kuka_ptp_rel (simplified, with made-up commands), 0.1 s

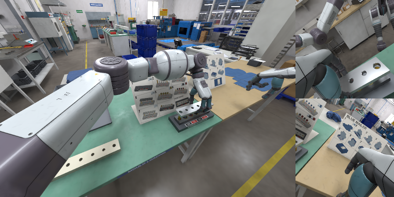R joints 73 47 4 80 60 -98 -29, 772 -596 1033, 0 1 -100, 90 43 0, 41, tips 21 16 154, 21 100 155, 9 54 93. L joints 119 -1 -94 60 128 -87 -91, 688 -240 962, 0 0 -100, 87 50 0, 49, tips 20 -22 153, 31 -91 155, 6 -92 155. Torso joints 413. Base. Head 5 39. Camera 231 8 1375, 77 7 -63, 9 -100 0

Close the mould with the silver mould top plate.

R: PTP_REL {A1 -0.02, A2 0.01, A3 0.02, A4 0.06, A5 0.01, A6 -0.02, A7 0.03}
L: PTP_REL {A1 -0.07, A2 0.08, A3 0.00, A4 0.21, A5 -0.01, A6 0.21, A7 0.26}
L: GRIP(34.2)
